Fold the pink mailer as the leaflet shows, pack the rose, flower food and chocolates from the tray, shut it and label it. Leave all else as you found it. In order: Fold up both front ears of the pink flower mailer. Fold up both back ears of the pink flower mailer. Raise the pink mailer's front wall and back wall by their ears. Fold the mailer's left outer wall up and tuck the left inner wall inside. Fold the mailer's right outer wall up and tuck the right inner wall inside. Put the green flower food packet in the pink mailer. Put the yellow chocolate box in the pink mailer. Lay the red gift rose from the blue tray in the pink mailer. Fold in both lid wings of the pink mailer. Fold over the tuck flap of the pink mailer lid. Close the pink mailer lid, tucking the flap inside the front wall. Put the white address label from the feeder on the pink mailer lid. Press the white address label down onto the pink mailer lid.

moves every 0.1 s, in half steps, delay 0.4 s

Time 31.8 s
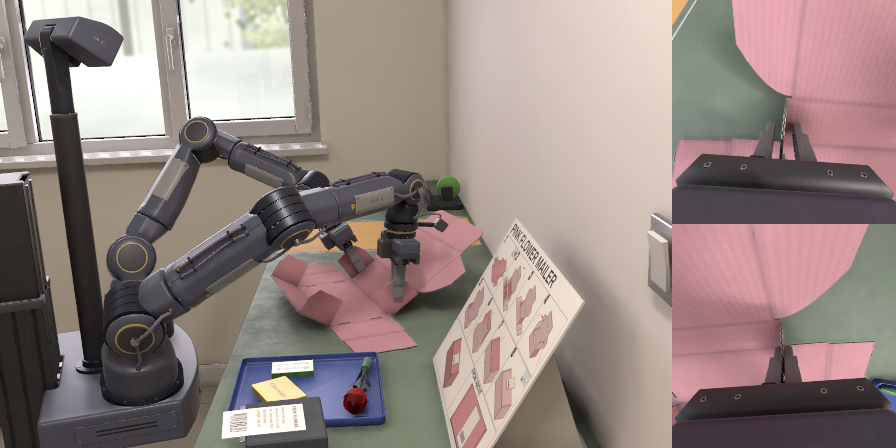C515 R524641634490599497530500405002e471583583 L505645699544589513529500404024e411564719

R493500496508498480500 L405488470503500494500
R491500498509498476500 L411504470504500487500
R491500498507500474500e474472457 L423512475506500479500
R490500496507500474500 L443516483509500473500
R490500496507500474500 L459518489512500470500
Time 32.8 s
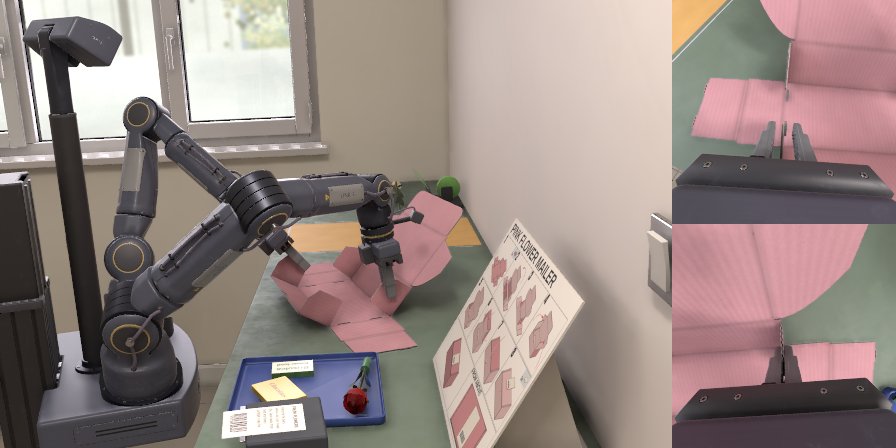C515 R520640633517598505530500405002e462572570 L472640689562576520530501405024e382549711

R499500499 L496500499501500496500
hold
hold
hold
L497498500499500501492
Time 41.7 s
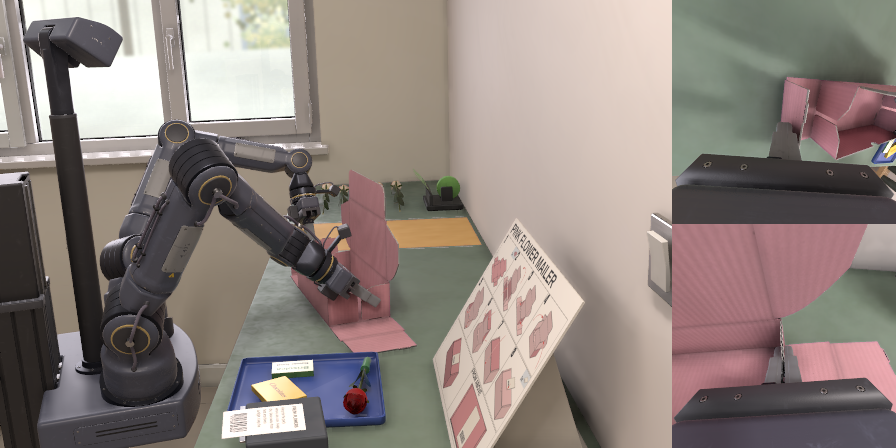C515 R513642631574563523530500405002e441557562 L477636714512592462527460413000e394565732

L505492480509500502540
L499500499501498501538
hold
hold
hold
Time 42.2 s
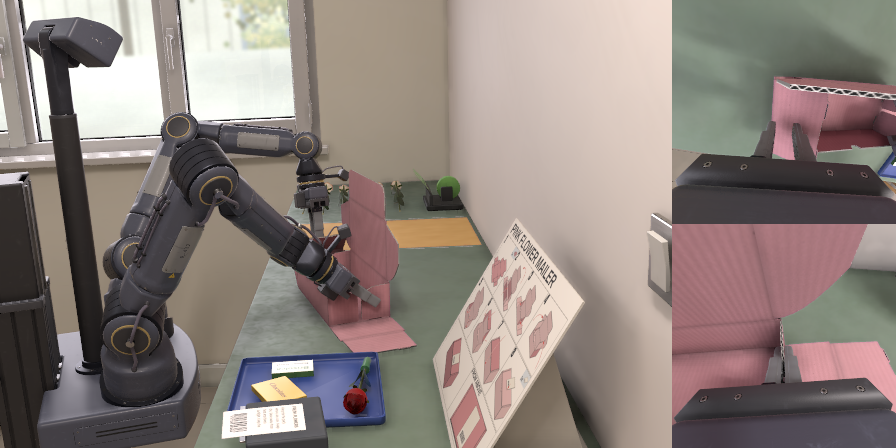C515 R513642631574564523530500404002e441557562 L481628702507597479529478407038e400561724

L505516480488500495500
L513530460480500492500
L514530453481500494500
L514518456493500496497
L514508458508498494500
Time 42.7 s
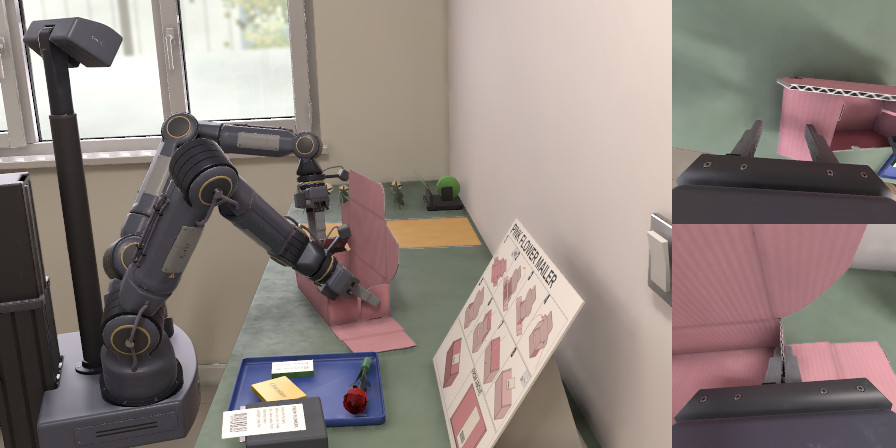C515 R513642631574564523530500404002e441557562 L481629700508597476529475408061e400561724

L518504462522496491495
L519510479528494485500
L521520495529492478500
L523528508530492476497
L525532512532494477492
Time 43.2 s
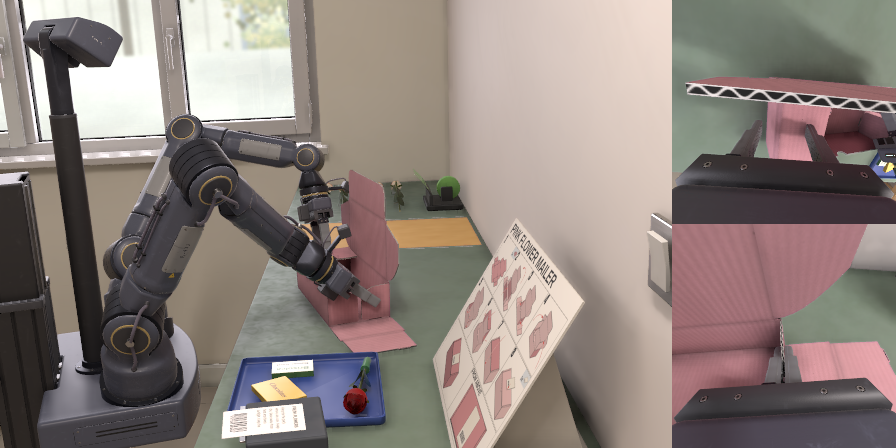C515 R513642631574564523530500405002e441557562 L485633690513595472528470409061e402563724

L526538516533496479492e518496478
L523542516532498480492
L515538516522500485500
L505528515512500492492
L497512519
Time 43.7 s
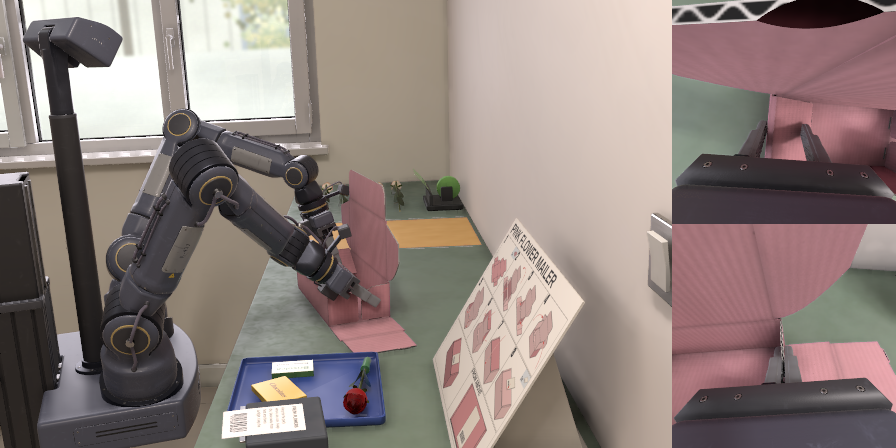C515 R513642631574564523530500404002e442557562 L492640690532595502530492405046e404558716

L495502517501500499492
L495496514
L498494509500500500492
L497492503
L499492501500500500493
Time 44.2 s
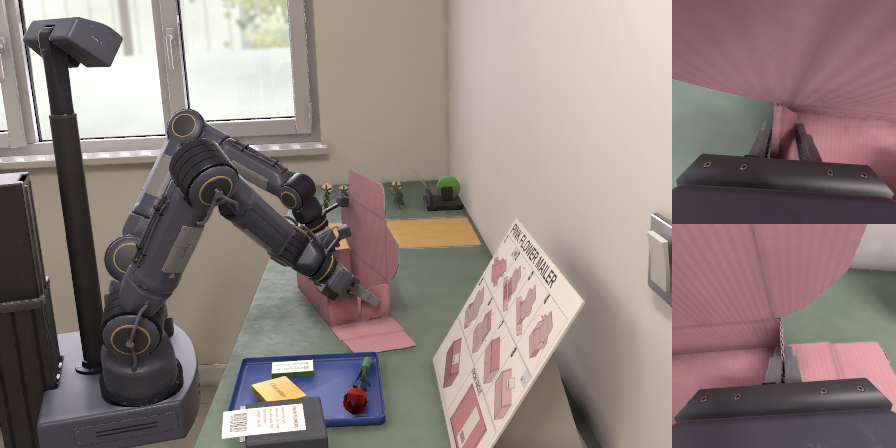C515 R513642631574563523530500405002e441557562 L494646695539591512530500405025e406558714

hold
L499496501500500500496
hold
hold
L499512499
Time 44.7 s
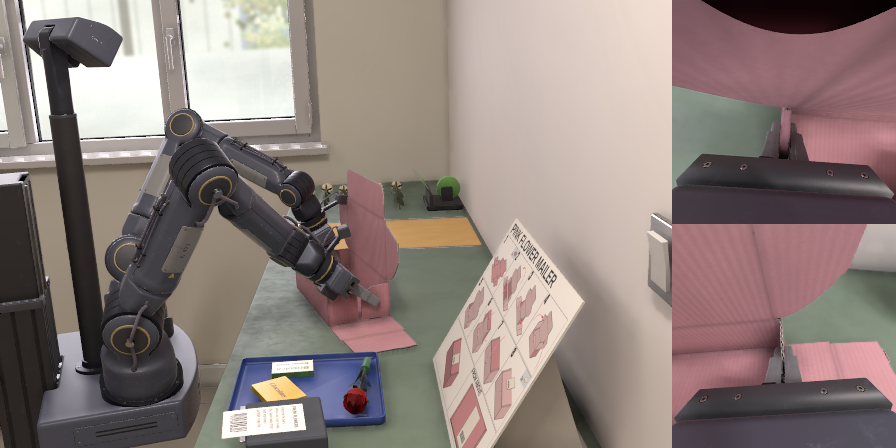C515 R513642631574563524531500405002e441557562 L493645696539591512530500404011e405558715

L499526499
L497536500
L497544500
L497552500
L497554500
L496552499
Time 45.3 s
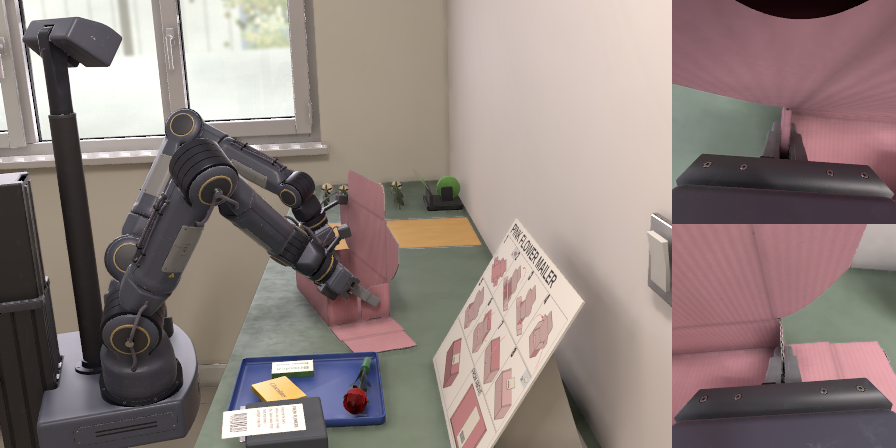C515 R513642631573564523530500405002e442557562 L494645696539591512530500405009e405558715

L496548499
L494546500
hold
hold
hold
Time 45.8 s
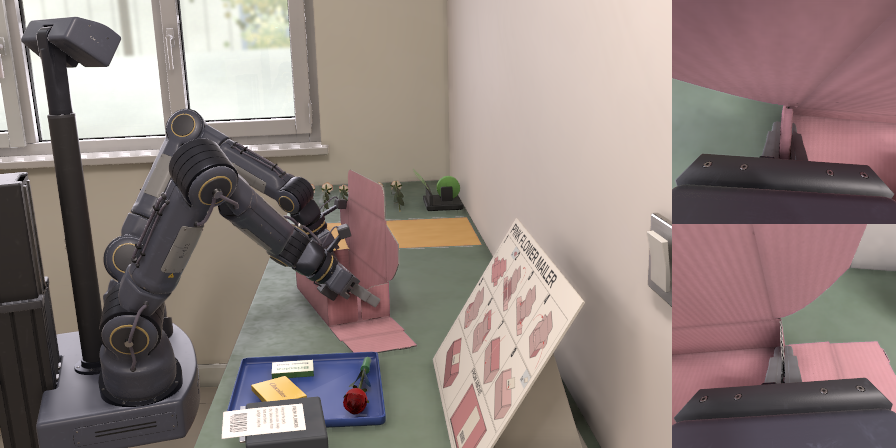C515 R513642631573564523530500405002e442557562 L494648696541590513530500405009e406558714

hold
L496524499499500504497
R500502500501500493534 L496512499499500504497
L496508499
L497508500499500501500
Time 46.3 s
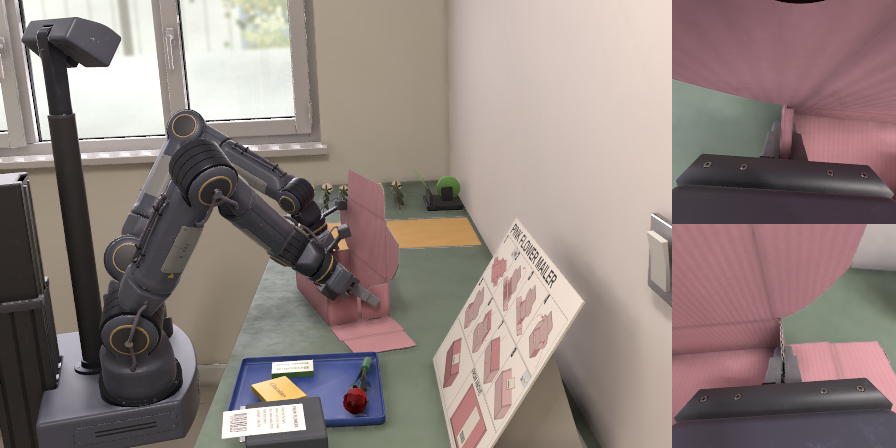C515 R513642631573564523530500405002e442557562 L494649696540591512530500405009e407559714

R500502500 L497508500499500501497
L497508500499500501497
L497508500500500503497
R500504500500502497500 L496508499500500503497
R496504499499502504500 L497508500499500501497
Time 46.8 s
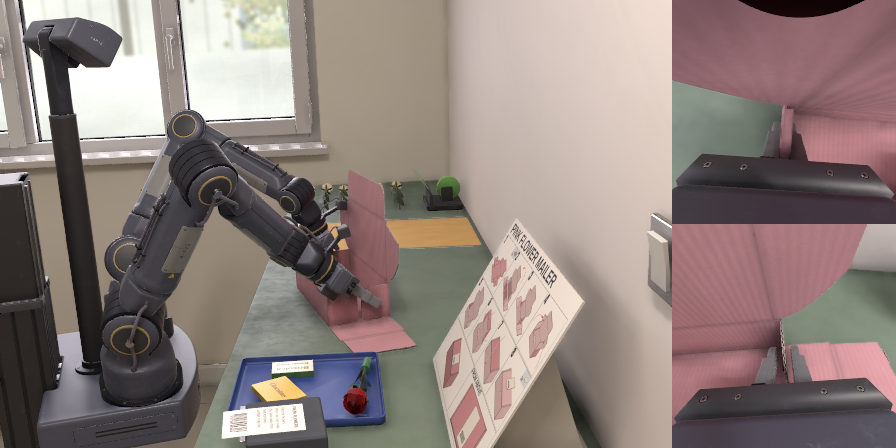C515 R513642631574563524530500405026e441557562 L494649696540591512530500404009e406559714

R491504498496500513500 L497508500499500501497
R487504496492500523500
R481500497488502530500
R480496498489502536500
R476496500489500539500
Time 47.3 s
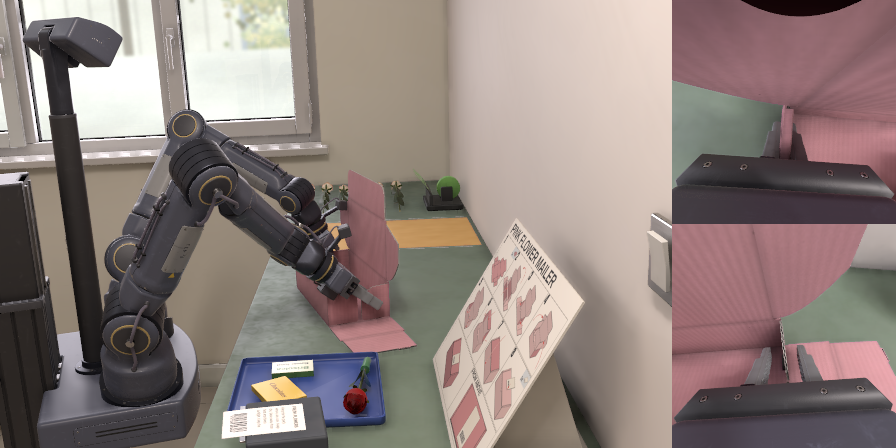C515 R513643631572566523530500405036e441557562 L494649696540591512530500404009e406559714

R475500501489500539500
R474500511489500539500
R473498529489500539500
R473488544487500540500
R482454522486500539500
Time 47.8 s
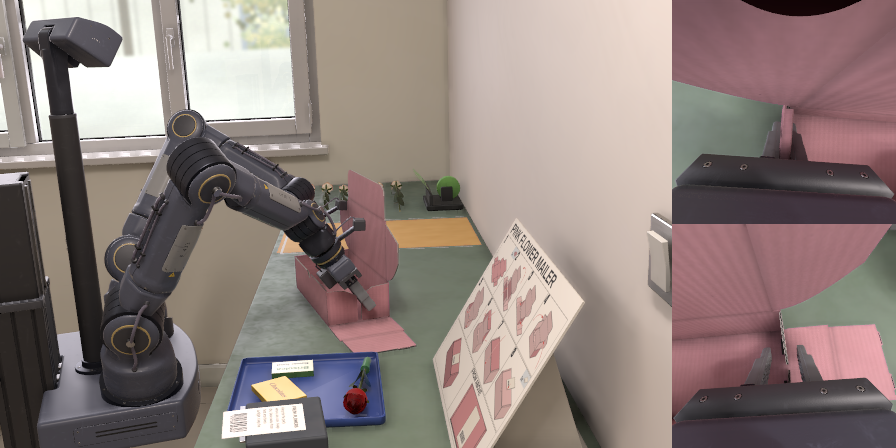C515 R507643630547587514529500404036e442557563 L493649696540591512530500404009e406559714

R495422485487500537492e524516509
R510430442496498528500
R522460411501498523500
R530488394503500514500
R534502390506500508492
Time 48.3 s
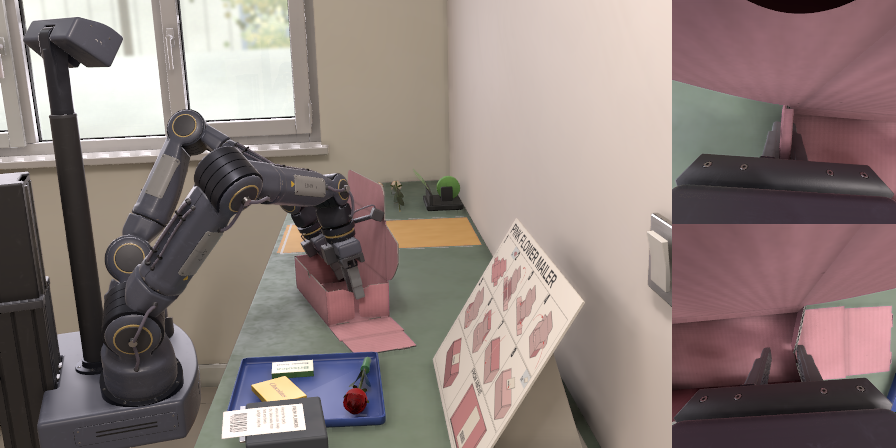C515 R503637635518598505529499404036e450562568 L493649696539591512530500404009e406558714

R534508390507500507500 L499506499497500500500
R535510385507500507492e492514449 L499506499493500499500
R532518394507500507500 L497506500489500498500
R530534400509500508494 L499506501489500498500
R521560427510500507500 L500506500490500499500
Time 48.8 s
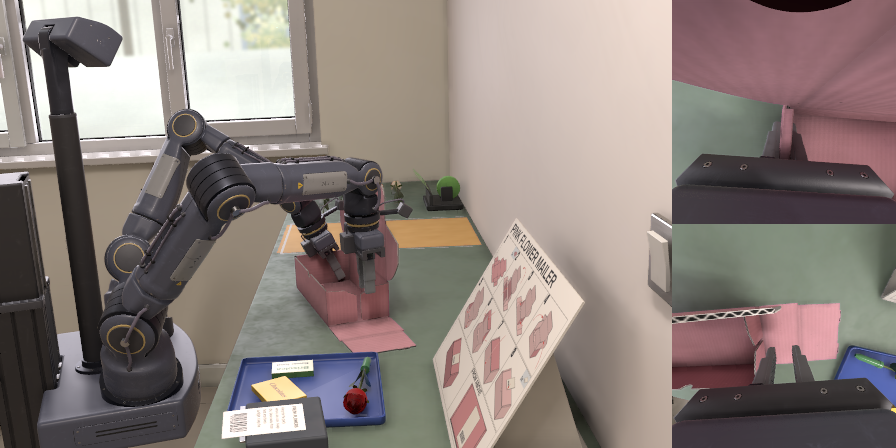C515 R510630609501600508530508405022e448563556 L493649696540591512530500404009e406558715

R512582457509500505497 L499506499493500499500
R505582477507500504500
R501562490506500503500 L499506499497500500500
R500530497
hold
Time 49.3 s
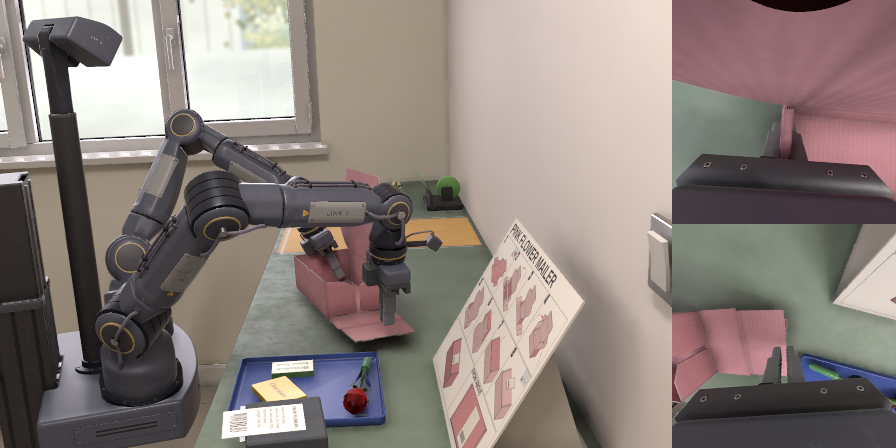C515 R517642587495598517530517406000e449570546 L493649696542591505529492405009e404559717

hold
R497498500
R497498503501500499500
R495498512504500501500
R491496522509500502500 L499506499499500501500
R490480526517500505500 L499508499507500504500
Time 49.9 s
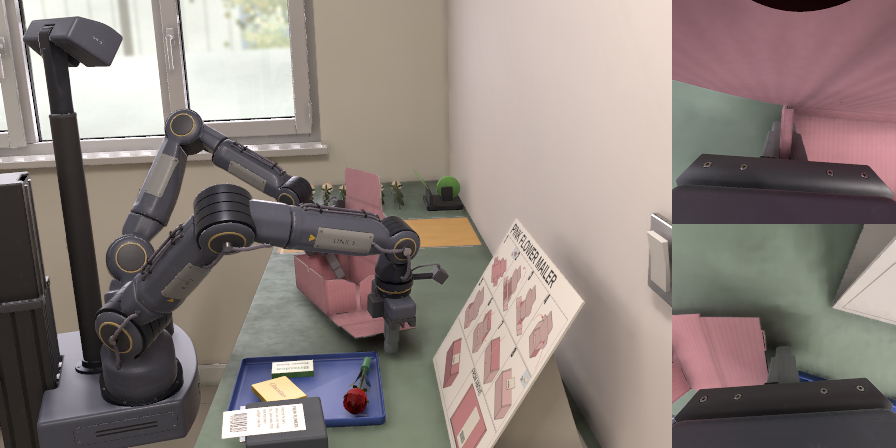C515 R517651586494598519529520407000e451573545 L493649696542591505530491405009e404558717

R490464529523500508500e498510485 L500506497516500506500
R486460542523500508500 L500506494514500505500
R482472549517500505500
R482486555517500505500
R482496552517500505500
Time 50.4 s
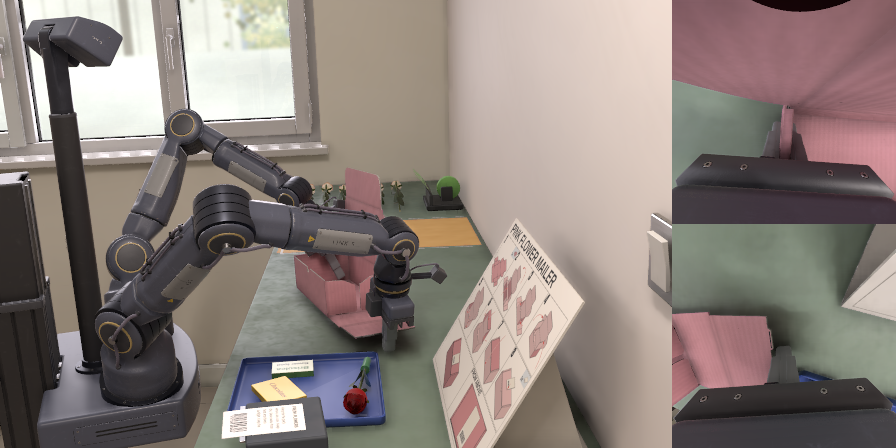C515 R516649589492596525529526408000e451573544 L493649696541591507529494405009e404558716

R484478547509500502500
R481456553497500500500
R478440562487500496500
R477440569481498494540
R477452566474500490540
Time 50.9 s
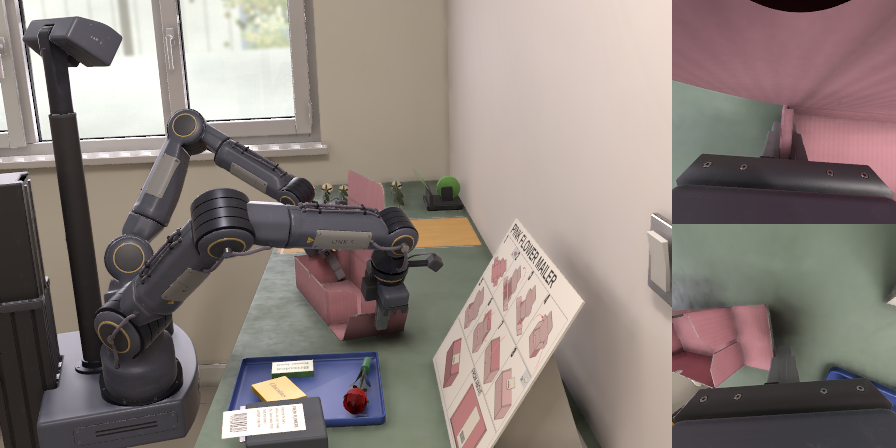C515 R513643599488590541527543414000e451574542 L493649696539591513530501405009e406558714

R479462565471500490540
R485478543481500494540
R494492516494500497540
R499500499500500500540
R499500499500500500530
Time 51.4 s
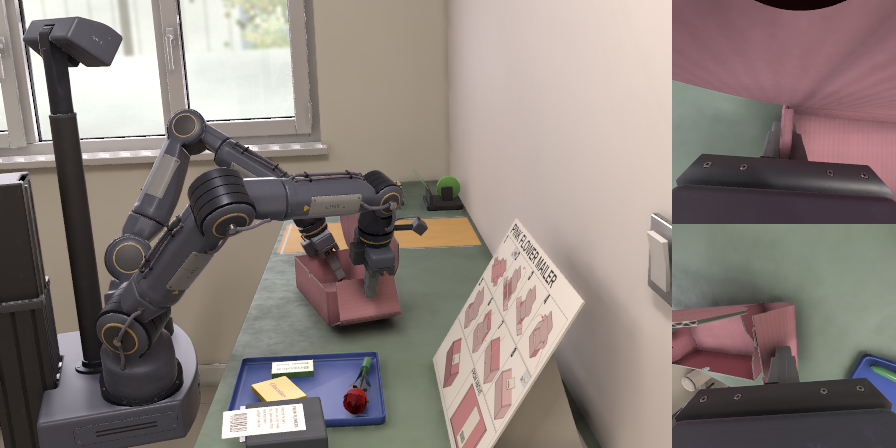C515 R508630614491595529528531409000e450566552 L493649696539591513530501405009e406558714

hold
hold
hold
R492516520511500502500e509514490
R486530542521500506500
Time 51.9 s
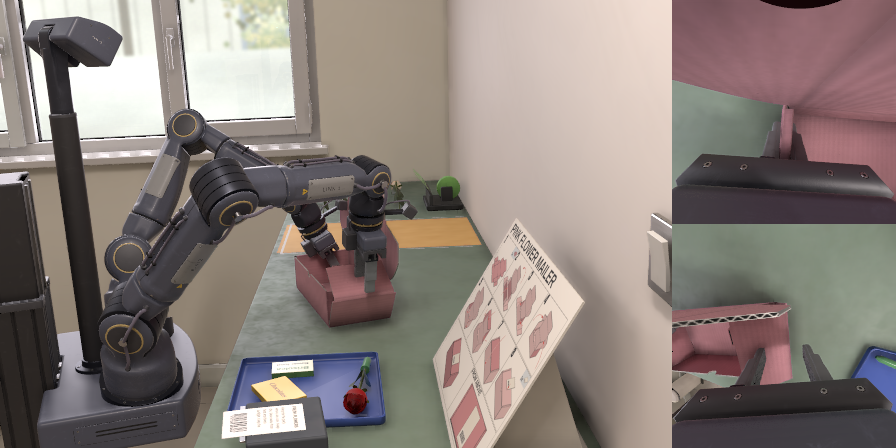C515 R507628619493598521529522407059e450565557 L493649696539591513530501405009e406558714

R484532547519500506500 L500506497
R486520544509500502497 L500506497499500501500
R488508543497502492500
R493504540488504481496
R503508530487506469500
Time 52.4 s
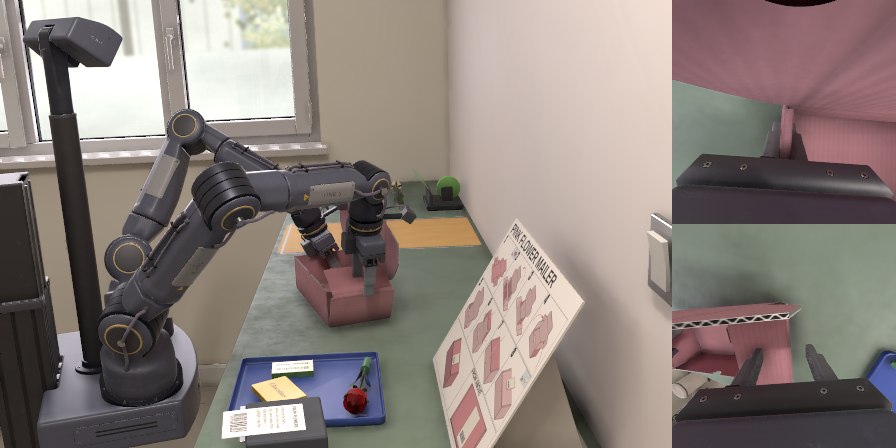C515 R505631625491595530528531409061e452567556 L493649696539591513530500405009e406558714

R513520518487508464497 L499506499499500501497
R523528508489508462500 L499506499499500501497
R528532504487506464492
R531538502484504464500
R528542502486502465492
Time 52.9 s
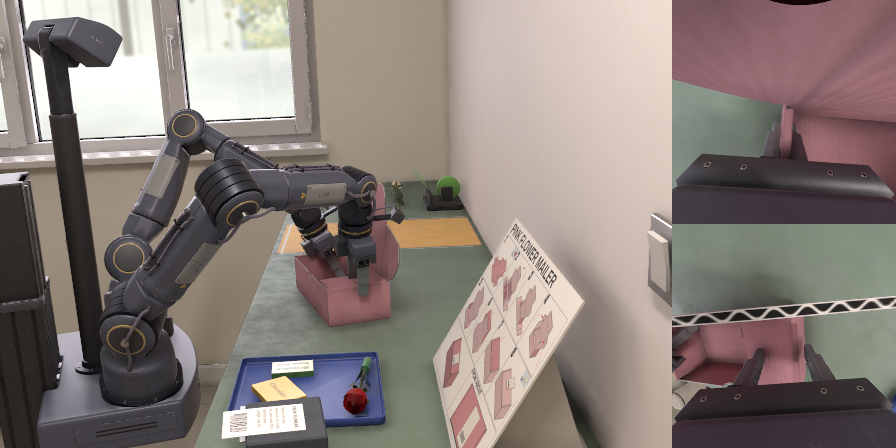C515 R504634634506597525529523407053e450563561 L493649696540591513530500405009e406558714

R522538496490500475500
R514528491495500487492 L498506496
R509516484498500496500
R506506484499500499492
R505498483
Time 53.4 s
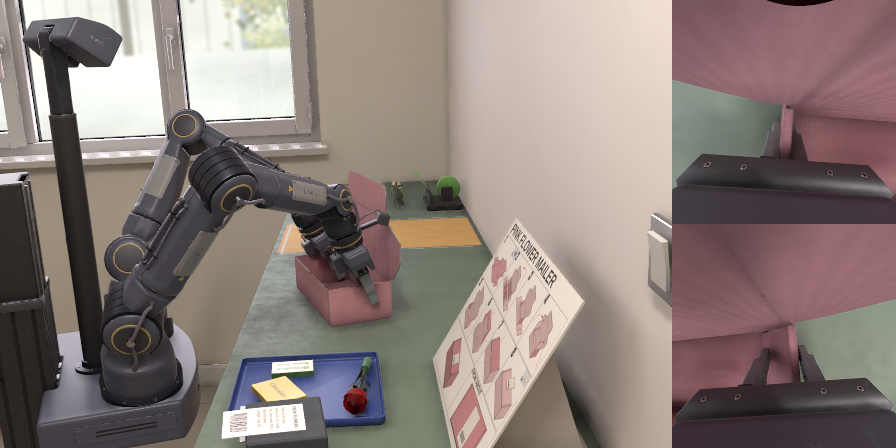C515 R511643634536592513530502405038e449561567 L493649696539591513531500405009e406558714

R504496484497502500492
R502496489
R501494493496502499492
hold
R500496497499500499494
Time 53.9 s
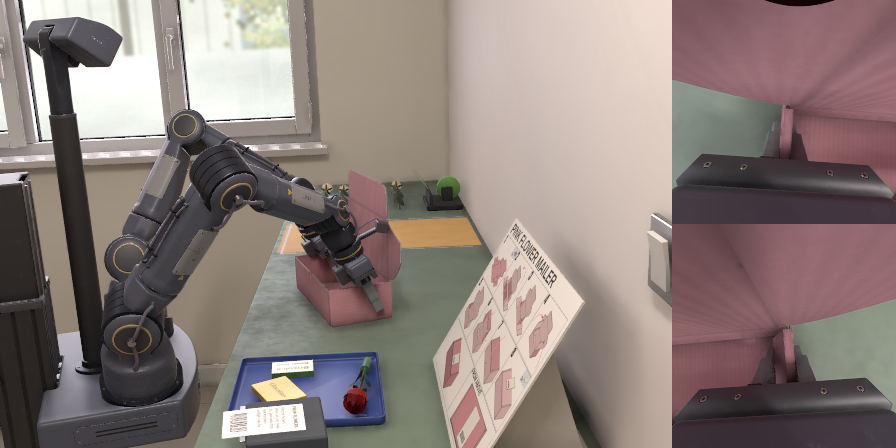C515 R513646633539591514531501405024e449561566 L494649696539591513531500405009e406558714

hold
R500498500499502499497
hold
R500498500500502500497
R500500500
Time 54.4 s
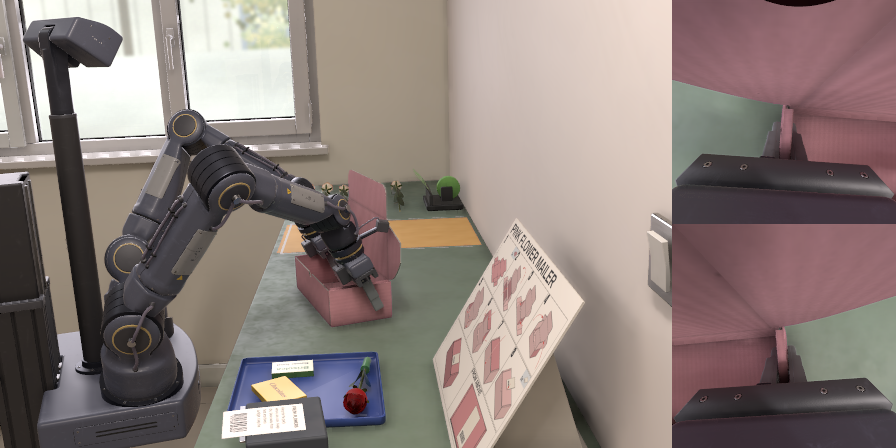C515 R513645631539591513530500405009e448560566 L494649696539591513530500405009e406558714

R497512500
R497524500e516510501
R497534500
R497544500
R497552500499502501508
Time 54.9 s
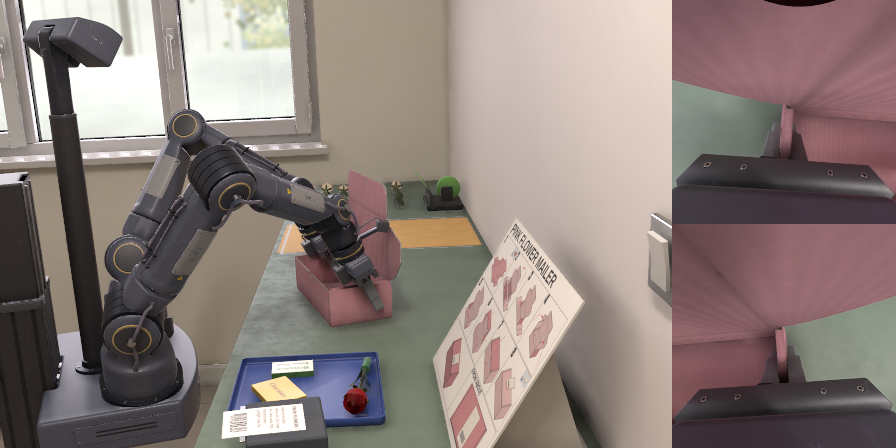C515 R514645631539591512530500405009e448560566 L494649696539591513531500405009e406558714

R497556500500502503508
R497558500
R497554500
R500538500
hold
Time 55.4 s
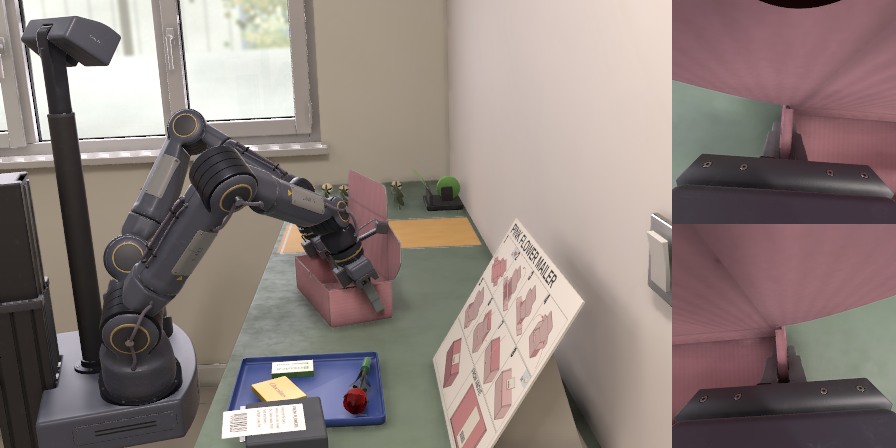C515 R514647631540591513531500405010e450561566 L494649696539591513531500405009e407558714

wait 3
R501518501
R501504501500502497516 L497506497500502500517
R501500501
hold
hold
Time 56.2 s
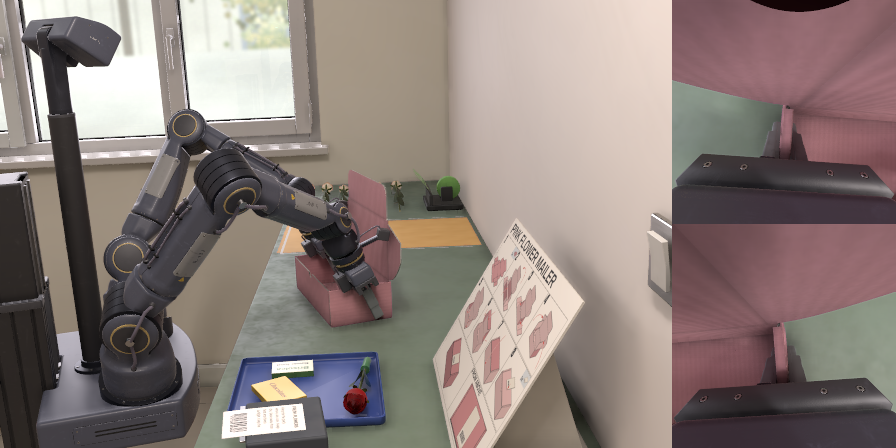C515 R513650631538592512530500405009e451562566 L494649696539591513531500405009e407558714

hold
hold
R499500501 L496502499
R493482499 L491482498
R487458496 L486460495
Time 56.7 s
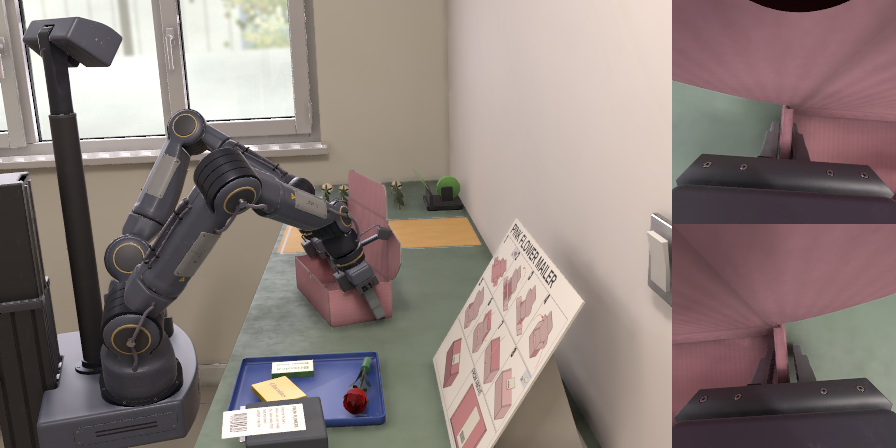C515 R513649631538592512530500405025e450562566 L494649696539591512530500405026e406558714

R479434494 L480434492
R476424494 L476424491e458484502
R476420491 L476418491500500500500
R474426487500500500531 L477426495499502501504
R464454453500504503500 L482446505500514503500
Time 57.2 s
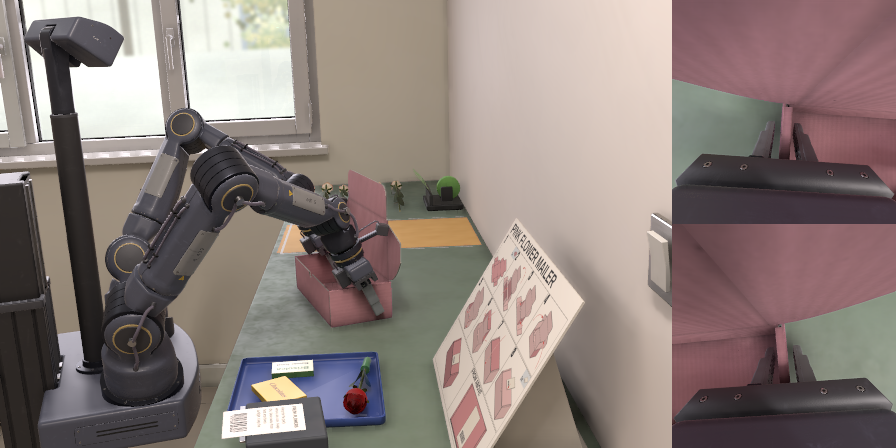C515 R512644631539591511530499405025e446559565 L492644695539591512530500405026e402556714

R451484420500510506500 L484468518502528504500
R445502400499512507500 L485480525503536506500
R441506396498512509500 L484480526503538506500
R441504396498512509500 L484480526502538507500
R442504398498512509500 L484482526502538507500
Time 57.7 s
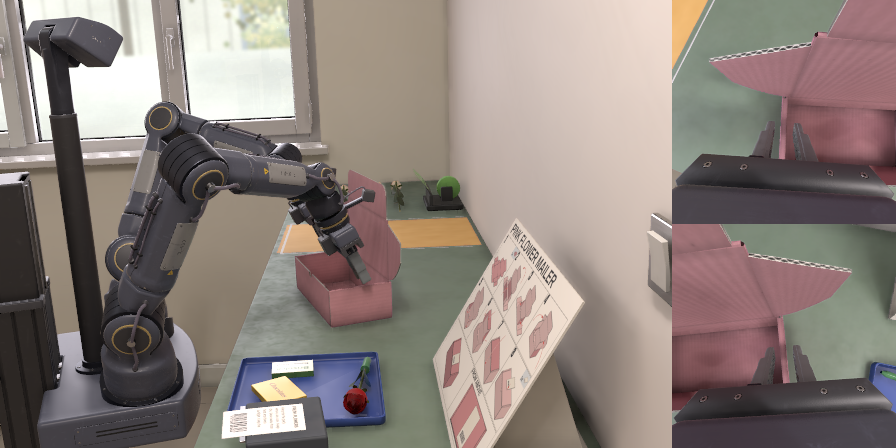C515 R504628624538592511528500404025e431553559 L487627695539592510524500403026e391553715

R445504398499512507500 L485482525503538506500
R442504395499512507500 L484480526503538506500
R442504398498512509500 L484480526502538507500
R444508399498512509500 L484482526502538507500
R450530410499510507500 L484482526503536506500
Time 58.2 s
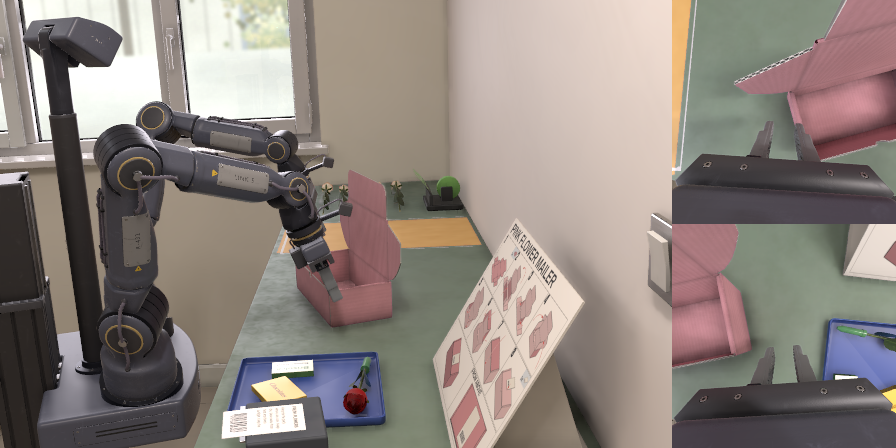C515 R490629598533594506517500402039e405547555 L483622702535594499490503401030e386553718

R457554425497508506500 L483480525503536506500
R473570453 L481480526503538506500
R488570478499502501500 L483482528502538507500
R496544496 L484482526502538507500
L484480526502538507500
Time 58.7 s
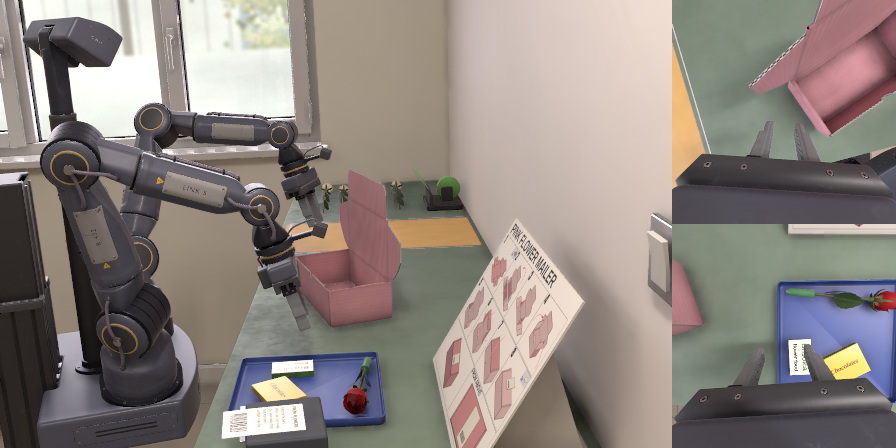C515 R477632575528596503508501400056e389546559 L480617708529595491461503408030e385554720

L481480526503536506500
L483482525503532506500
L487486520503526506500
L491490513502520504500
hold
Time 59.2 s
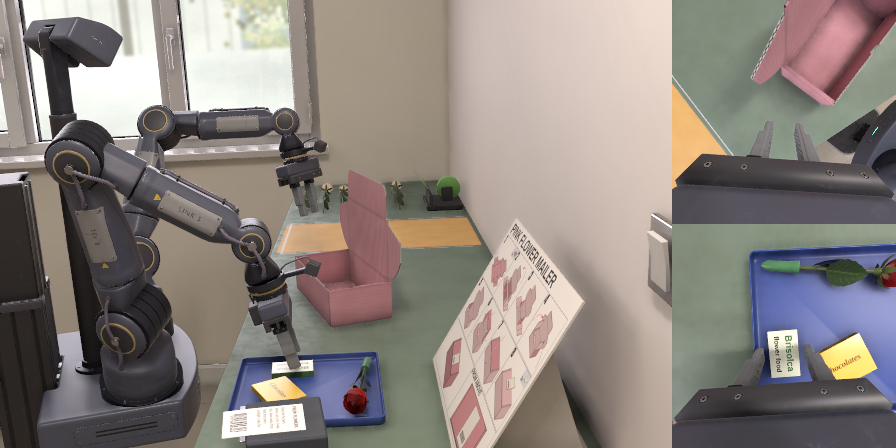C515 R474645569526596502506500400056e393546559 L475612716518597484430501429030e386557724

hold
hold
R499510499
R499522499
R499526499
